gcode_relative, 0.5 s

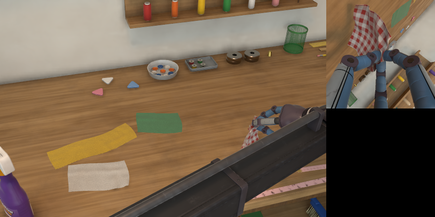R 906 -195 922, 21 80 -56, 14 54 83, 0, tips 0 -7 146, 7 5 145, -8 5 145. Camera 84 -362 1580, 69 39 -60, 49 -87 0

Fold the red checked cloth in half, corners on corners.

G91 G1 X2.7 Y14.1 Z-14.5 A-4.0 B0.8 C0.0 S39.3
